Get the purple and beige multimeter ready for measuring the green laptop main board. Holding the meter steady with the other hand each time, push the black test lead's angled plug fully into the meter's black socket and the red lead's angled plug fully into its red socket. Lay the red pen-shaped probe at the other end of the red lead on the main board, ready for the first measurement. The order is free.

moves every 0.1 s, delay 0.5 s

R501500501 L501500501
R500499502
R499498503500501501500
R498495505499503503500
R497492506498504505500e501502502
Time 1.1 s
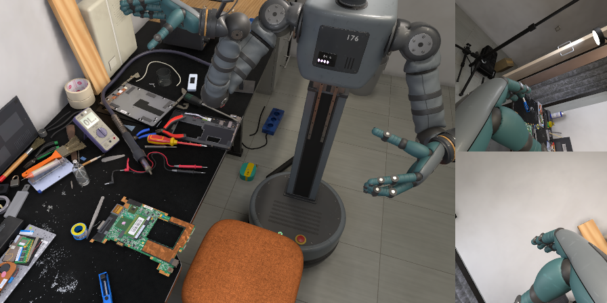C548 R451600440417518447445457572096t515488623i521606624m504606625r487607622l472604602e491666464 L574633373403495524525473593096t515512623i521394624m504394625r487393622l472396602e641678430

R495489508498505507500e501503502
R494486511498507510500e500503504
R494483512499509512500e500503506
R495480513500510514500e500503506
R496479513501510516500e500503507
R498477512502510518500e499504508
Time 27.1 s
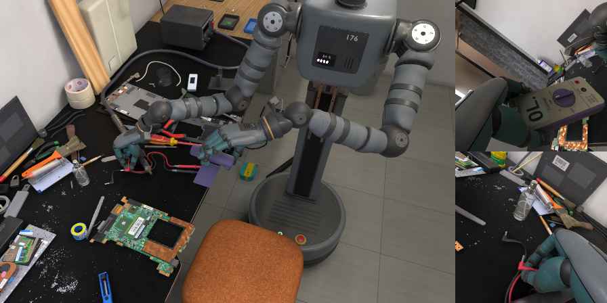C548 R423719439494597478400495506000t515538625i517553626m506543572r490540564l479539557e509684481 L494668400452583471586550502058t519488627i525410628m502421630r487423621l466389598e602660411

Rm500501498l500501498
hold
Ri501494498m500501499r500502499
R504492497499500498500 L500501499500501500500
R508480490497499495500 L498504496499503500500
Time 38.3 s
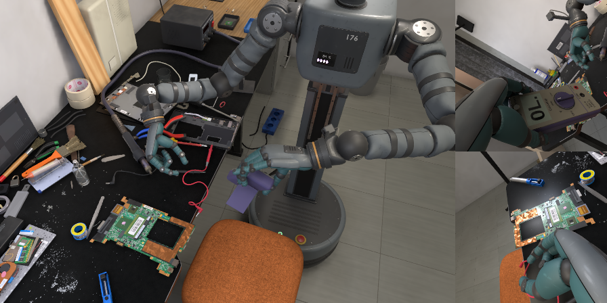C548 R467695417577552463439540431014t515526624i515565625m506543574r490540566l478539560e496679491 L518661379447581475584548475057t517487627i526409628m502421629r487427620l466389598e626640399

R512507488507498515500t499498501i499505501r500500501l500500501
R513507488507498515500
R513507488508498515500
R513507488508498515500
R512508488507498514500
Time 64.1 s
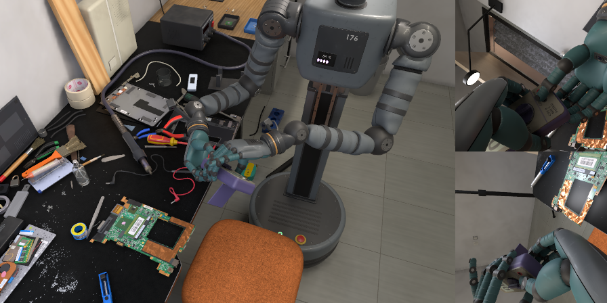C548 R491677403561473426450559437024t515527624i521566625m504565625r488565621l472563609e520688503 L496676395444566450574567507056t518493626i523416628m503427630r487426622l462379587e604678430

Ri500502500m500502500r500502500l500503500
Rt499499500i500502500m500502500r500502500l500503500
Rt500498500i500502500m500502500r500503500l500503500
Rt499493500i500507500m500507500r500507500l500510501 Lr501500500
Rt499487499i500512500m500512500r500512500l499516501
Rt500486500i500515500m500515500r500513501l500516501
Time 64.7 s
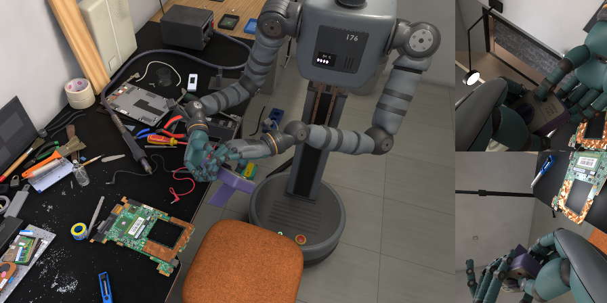C548 R491677403561473426450559437027t516525624i521567625m504566625r488565621l472562609e520688503 L496676395444566450574567507057t518493626i523415628m503428630r487425622l462377585e604678430

Rt500491500i500509500m500510500r500511500l501510500
Rl501506499 Lr500503500
Lr500504500
hold
Rl500501500
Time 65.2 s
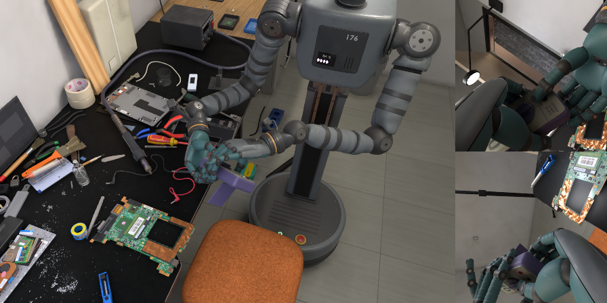C548 R491677403561472426450559437042t515518624i521575625m504574625r488574621l472574610e520688503 L495676395444566450574567507057t520492626i523414628m503428630r488425622l462377585e604679430

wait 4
R500500502
R498501505
R493503510
R487505518
R483508524
R481509526
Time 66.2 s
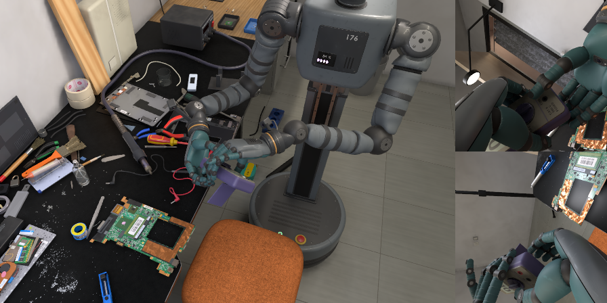C548 R491677403561472426450559437061t515509624i521584625m504584625r488584621l472587609e520688503 L495676395444566450574567507057t520492626i523414628m503428630r487425622l462377585e604679430

R483507523
R492503513
R499500504
hold
hold
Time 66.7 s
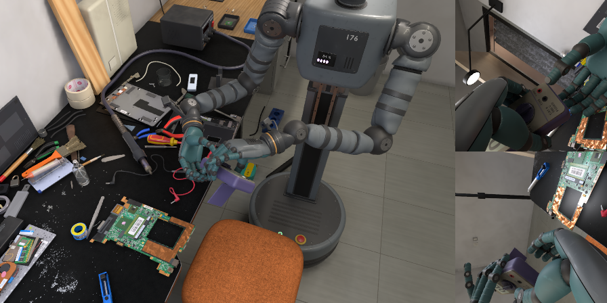C548 R485680410561472426450559437061t515509624i521584625m504584625r488584621l472587609e519688506 L495676395444566450574567507057t520492626i523414628m503428630r487425622l462377585e604679430

Ri499501500
Rt500497501i498505501m500491498r500497500
Rt500489501i497513501m500474485r500481492l502487500
Rt500483500i495517499m501465467r501460472l505466491
Rt500484498i496515497m502471457r502463455l506455468
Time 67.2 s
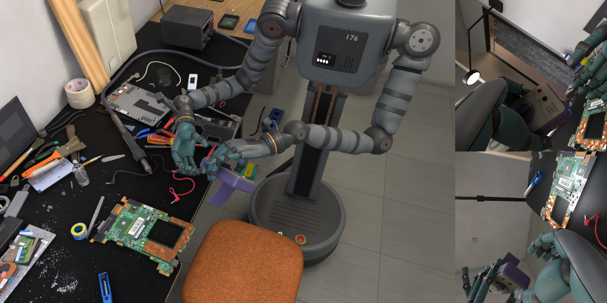C548 R480682416561473426450559437061t515509624i521584625m504584625r488584621l472587609e517687509 L495676395444566450574567507057t520492626i523414628m503428630r487425622l462377585e604678430

Rt500490498m502486467r502479456l504468454
Ri499503499r500495474
Rm500499494r501499491l500501484
Rm500500498r500500498l500502495
R500499501501500502500t500504501i499495501r501500498l500501497 L504499499
R497498503504500508500t500509502i499489502 L512497496
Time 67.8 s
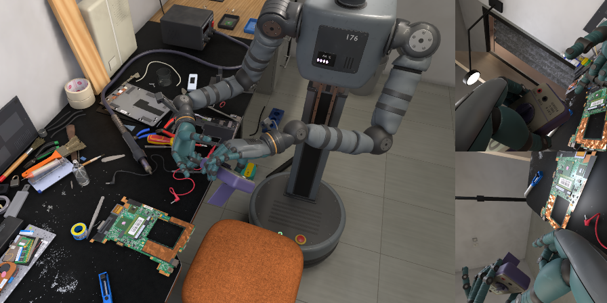C548 R480682416561472426450559437069t515491624i516604624m506545585r489542584l478543588e517687509 L495676395444566450574567507057t520492626i523414628m503428630r487425622l462377585e604679430

R495497505507500512500t500512501i500489501r500500499 L519496493
R494497507508501513500t500513500i500488500 L521496493
R494497507508501513500t500510500i500489500 L521496493
R494497506508500513500t500510500i500488500 L521496492
R494498506508500513500t500512500i500488500 L520497492
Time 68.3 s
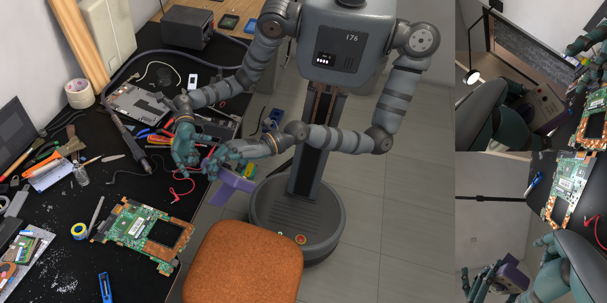C548 R480682416562475425448559438068t515490624i515602625m506543575r490540566l478539561e517686509 L496676395444566450574567507057t520492626i523414628m503428630r487425622l462377585e604679430

R494498505508501514500t500510500i500488500 L518497493
R495499504508501514500t500510500i500488500 L514497495
R495503502508501513500t500509500i500488500 L508498498
R495506499508500513500t500509500i500494500
R495508498508500513500t500511500i500494500
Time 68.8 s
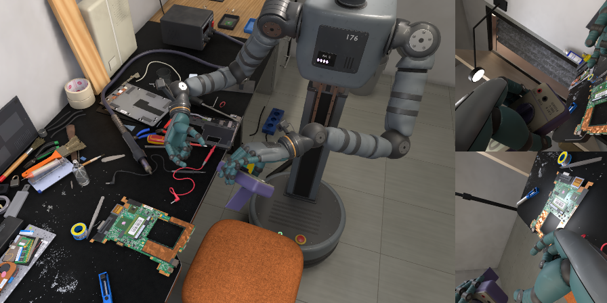C548 R476681419564502423434553446040t515508625i515582625m506543575r490540566l478539560e511683514 L507674390444566450574567507057t520492626i523414628m503428630r487425622l462377585e614678426

R495509497508501513500t501506498i501491498m500500499l501500499 L501499501
R495509497508501513500t500501500i500498500m499500500
R496509497508500514500t500501500i500499500m499500500
R496510497508500514500t501513497i502489497m500500499r500500499l500500499
R495510497508501513500t500501500i500501500m501500500r500500501l500499500
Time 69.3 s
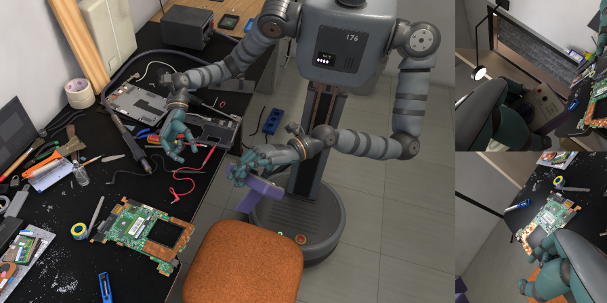C548 R472684420559530425421542454017t515524625i515567626m506543574r490540566l478539560e506680517 L512673388444566450574567507057t520492626i523414628m503428630r487425622l462377585e620677424

R495509497508501513500t499499501r500500501
R496509497508501513500t499495502m500500501l500500501
R496510497508501513500
R496510496508501513500
R496510496508500513500
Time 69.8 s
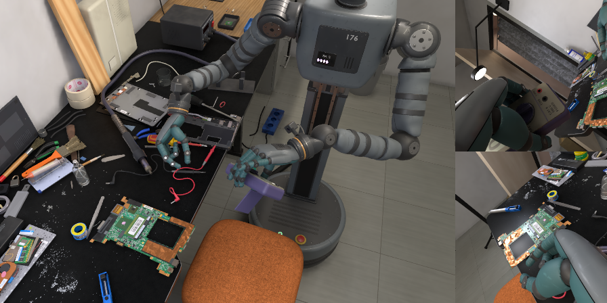C548 R469691418548555431412527460000t516534623i517556624m506543574r490540565l479539559e502678516 L512673388444566450574567507057t520492626i523414628m503428630r487425622l462377585e620677424

R497511497508500514500
R498513497508501514500
R500514495508501513500
R502515494508501513500
R503516494507500512500
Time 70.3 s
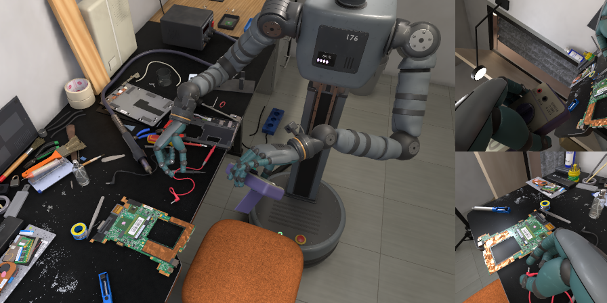C548 R465698416531574440407510465009t515530625i516563625m506543575r490540567l479539560e501678513 L512673388444566450574567507057t520492626i523414628m503428630r487425622l462377585e620677424

R503514495506500510500
R503509497504500508500
R502504499
hold
hold
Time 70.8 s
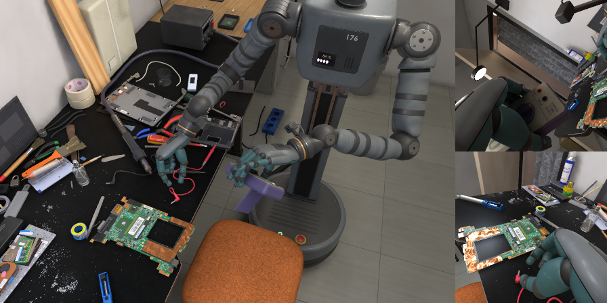C548 R463706413510587452407492465009t515530625i516563625m506543575r490540567l479539560e503681509 L512673388444566450574567507057t520492626i523414628m503428630r487425622l462377585e620677424

hold
hold
R501502499507504497500
R501505497513507495500
R501505495515507494500
R501506497514507494500
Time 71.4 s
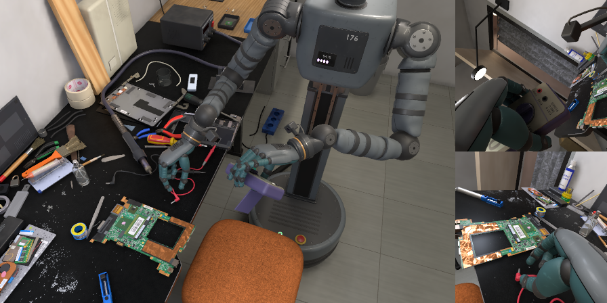C548 R463710412502590457408485465009t515530625i516563625m506543575r490540567l479539560e505683506 L511673389444566450574567507057t520492626i523414628m503428630r487425622l462377585e620677424

R502510499510505496500
R502514500505502498500
R501513501502501499500
R501509500
R501504500
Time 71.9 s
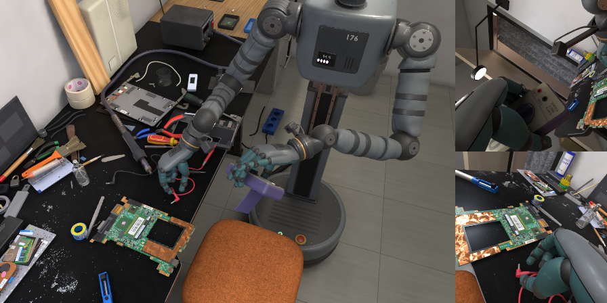C548 R463712411505596473404498472009t515530625i516563625m506543575r490540567l479539560e503683497 L512673388444566450574567507057t520492626i523414628m503428630r487425622l462377585e620677424

hold
hold
hold
hold
hold
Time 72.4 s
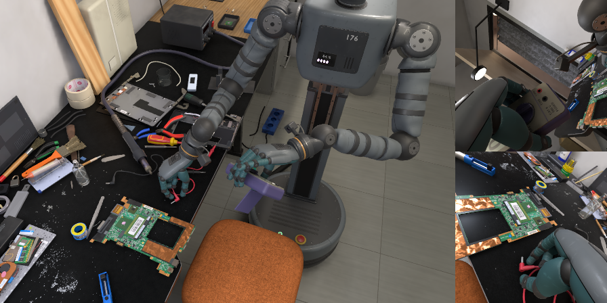C548 R464719411508598480403503475009t515530625i516563625m506543575r490540567l479539560e504683491 L512673389444566450574567507057t520492626i523414628m503428630r487425622l462377585e620677424

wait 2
Rt500507499i500496500
hold
Rt500506500i500496500
Rt500504500i500496500
Rt500503500i500496500
Rt500505500
Rt501504499i501496499m500500499r500500499l500500499
Rt501510496i502490496m500500497r500500497l500500497
Rt502516493i503484493l501500497
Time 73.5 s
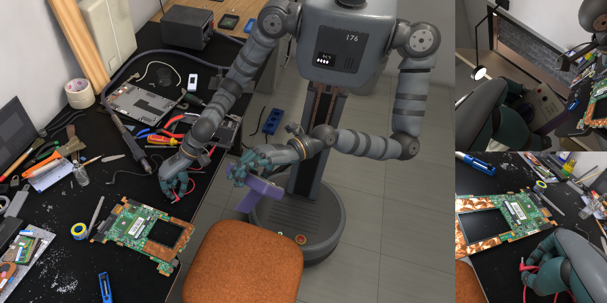C548 R464719411508598480403503475000t515536624i516559625m506543575r490540567l479539560e504683491 L512673388444566450574567507057t520492626i523414628m503428630r487425622l462377585e620677424

Rt502516493i503484493m500500497r500500497
Rt502517494m500500497r500500497l501501497
Ri502485494m500500497r500500497
Rm500500497r500500497l500500498
Rm500500497r500500497l500500498
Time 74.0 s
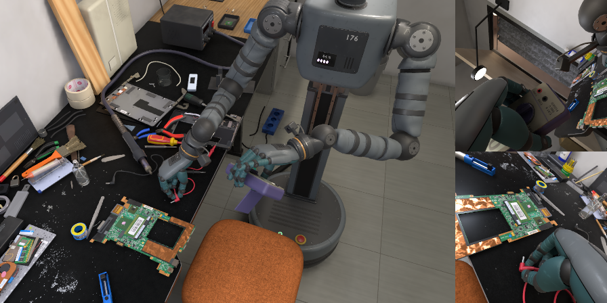C548 R464719411508598480403503475000t515538625i516557625m506544573r490540565l478539559e504683491 L512673388444566450574567507057t520492626i523414628m503428630r487425622l462377585e620677424

hold
Rm500500497r500501497l500501498
hold
Rm500500497l500501498
Rm500501498r500501499
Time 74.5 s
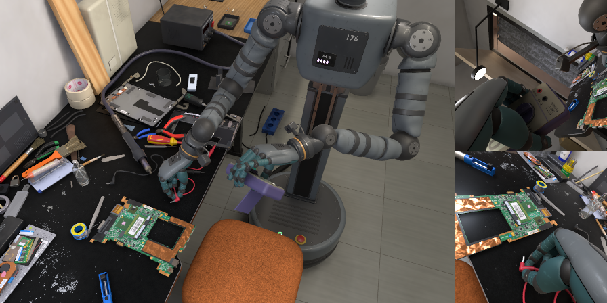C548 R464719411508598480403503475000t515539624i516556625m506544569r490540561l479540555e504683491 L512673388444566450574567507057t520492626i523414628m503428630r487425622l462377585e620677424

Le501495493
Le505488484
Rm500500499r499501499l500501500 Le506482479
Le506479478
Le504478478
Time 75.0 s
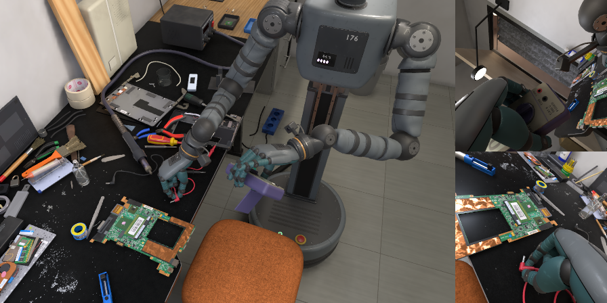C548 R464719411508598480403503475000t515539624i516556625m506544564r490541557l478541552e504683491 L512673388444566450574567507057t520492626i523414628m503428630r487425622l462377585e620677424

R501499501 Le503477479
Le502476481
Le500475482
R500496501 L500501502e497477484
R499482502498500496500 L492505507500501499500e489489493
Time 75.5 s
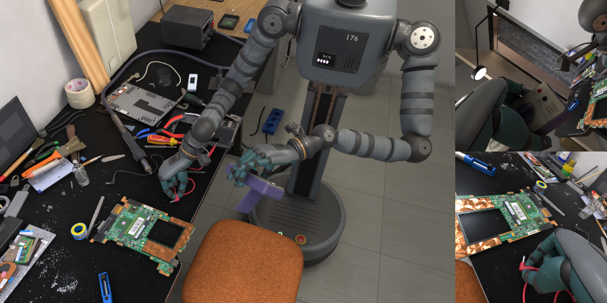C548 R464719411508598480403503475000t515539624i516556625m507545563r490542556l478542551e504683491 L512673388444566450574567507057t520492626i523414628m503428630r487425622l462377585e622671417

R497469504496500492500 L484509512500503498500e482501501
R493470507494500488500 L480511515500503499500e480506505
R492477509493500485500 L481511514500503499500
R493480509492500483500 L481511514500503499500
R496480510492500483500 L481511514500503499500
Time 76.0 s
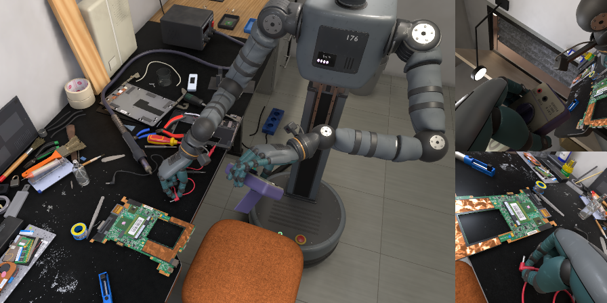C548 R464717411509598480403504475000t515539624i516556625m507545563r490542556l478542551e503683491 L511674389444566450574567507057t520492626i523414628m503428630r487425622l462377585e623659407

R501480513492499483500 L481511514500503499500
R506480516492499483500 L481511515500504499500
R510481518492500483500 L482511515500504499500
R513481518492500483500 L482510514500503499500
R514482518492500483500 L481511514500503500500e479502510
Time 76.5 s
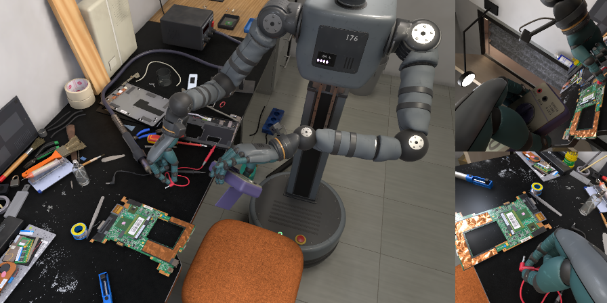C548 R461703414533589468407526474000t515539624i516556625m507545563r490542556l478542551e498680492 L499681396443568453576565503057t520492626i523414628m503428630r487425622l462377585e613661409

R513482518492500483500e498498512 L481511514500503500500e478499509
R513482518492500482500e494494520 L481511513500503499500
R513482518492499483500e495494522 L482510513500503499500
R514487513492499484500e499496518 L485509512500502499500
R514492506494500486500e501498512 L490505509500502500500
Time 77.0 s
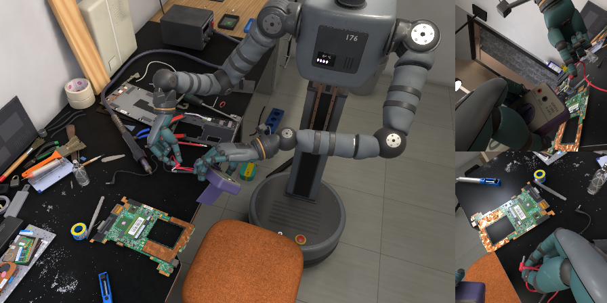C548 R465692423559568456419549467000t515539624i516556625m507545563r490542556l478542551e497680495 L488687403442569457577564498057t520492626i523414628m503428630r487425622l462377585e603664414

R512501497497500492500e503501503 L496502505500501500500
R509507491e503503497 L500500501
R505505493
hold
hold
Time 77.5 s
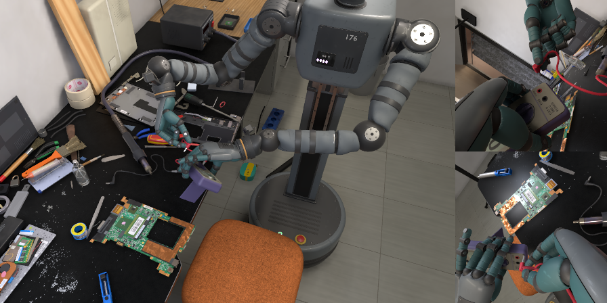C548 R472683431576539448438567459000t515539624i516556625m507545563r490542556l478542551e497678505 L477693410441570460578563494057t520492626i523414628m503428630r487425622l462377585e592664420

hold
hold
R499503499502498497500
R496506498503497494500
R497504499502498495500
hold
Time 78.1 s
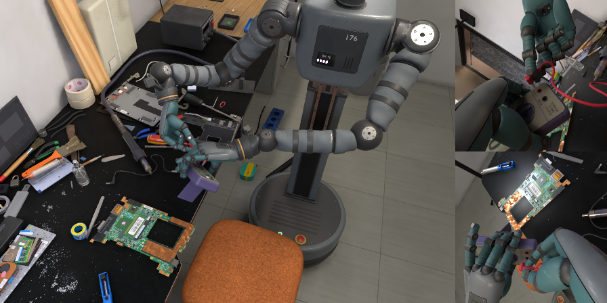C548 R475684428578535448441569458000t515539624i516556625m507545563r490542556l478542551e498679505 L477694411441570460578563494057t520492626i523414628m503428630r487425622l462377585e591665421

hold
hold
hold
hold
R502501500
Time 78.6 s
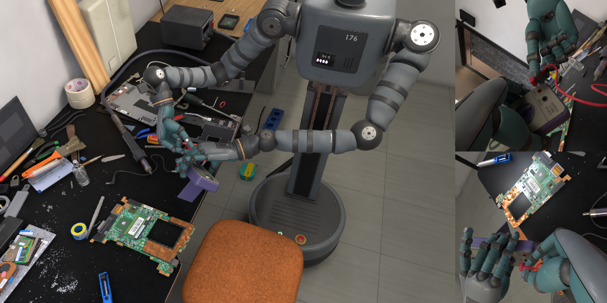C548 R474686428582531451447574458000t515539624i516556625m507545563r490542556l478542551e495678503 L477694411441570460578563494057t520492626i523414628m503428630r487425622l462377585e591665421

hold
hold
R501499501
hold
hold
hold
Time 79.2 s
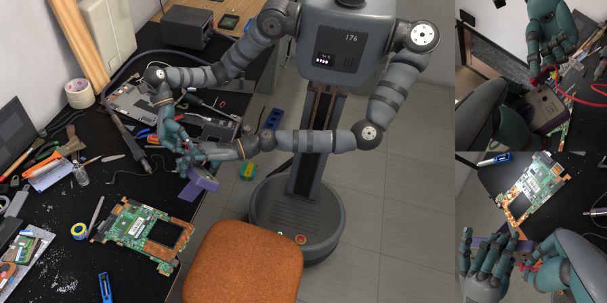C548 R474686428582531451447574458000t515539624i516556625m507545563r490542556l478542551e496678503 L477694411441570460578563494057t520492626i523414628m503428630r487425622l462377585e591665421

R501499500
R500500500
R499501499
R499502498
R500502498
R499502498
R499502498
R499502498
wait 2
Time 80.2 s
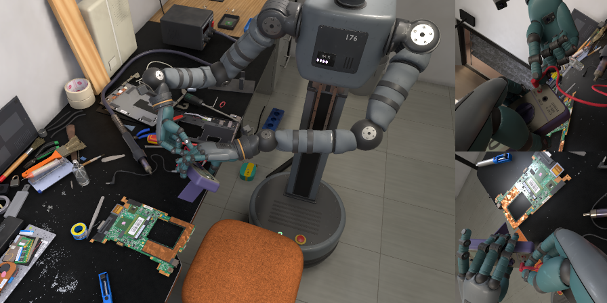C548 R473687427582531452447574458000t515539624i516556625m507545563r490542556l478542551e495677503 L477694410441570460578562494057t520492626i523414628m503428630r487425622l462377585e591665421

R501500500
hold
hold
R501500499t504518493i502487495r500501500
R501499498
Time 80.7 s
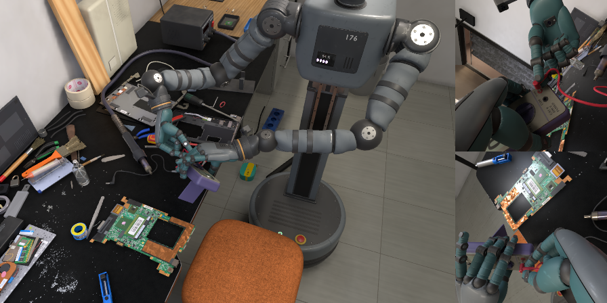C548 R472688426582531452447574458000t514538624i516555625m507545563r490542556l478542551e495677502 L477694410441570460578562494057t520492626i523414628m503428630r487425622l462377585e590665421

R500499497
R500500497
R500501498
R500501498
hold
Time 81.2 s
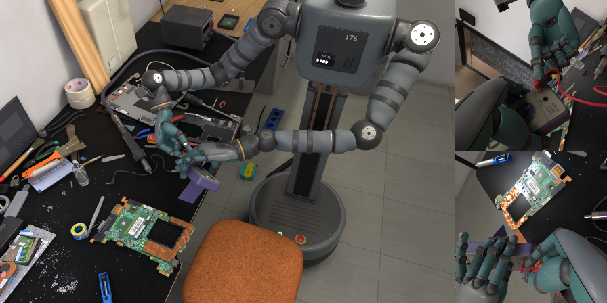C548 R472688426582531452447574458000t514538624i516555625m507545563r490543556l478542551e495677502 L477694410441570460578562494057t520492626i523414628m503428630r487425622l462377585e590665421

R500500499
hold
hold
Rt504514495i502491496
R500498500t501505499i500497499
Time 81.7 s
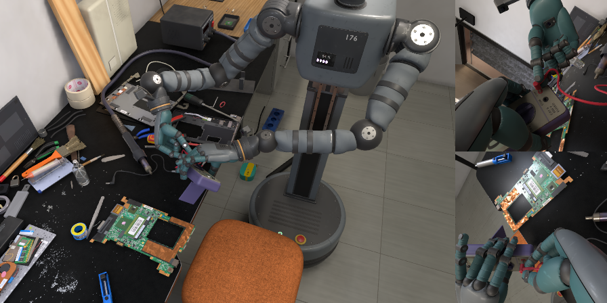C548 R472689425582531452447574458000t514538624i516555625m507545563r490543556l478542551e494677501 L477694409441570459578562495057t519492626i523414628m503428630r487426622l462377585e590665421

R499497502t500499500i500501500
R498496504i500502500
R496496505t500499499i500503500
R494496505t500498499i500503500
R492495506t500494500i499507501m500500502r500499501l500499501
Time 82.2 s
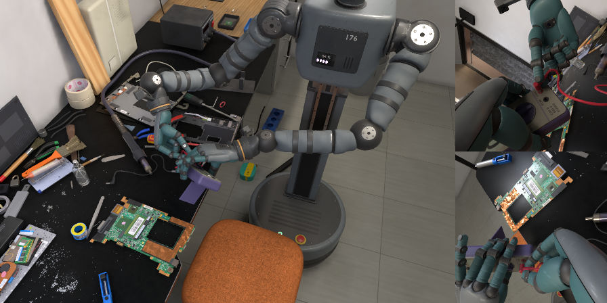C548 R472689425582531452447574458000t514538624i516555625m507545563r490543556l478542551e494677501 L477694410442570459578562495057t519492626i523414628m503428630r487426622l462377585e590665421

R493496505t500489500i498516501r500500503l500500503
R496500503497501498500t501485500i499518500m500499507r500498506l500499504
R498503501494501497500t501483500i500519500m500499504r500499503l501498506
R499505500492501496500t500483500i500517500m500499507r500497504l501498504
R500505499491501496500t500486500i500513500m500500506r500498503l500500502
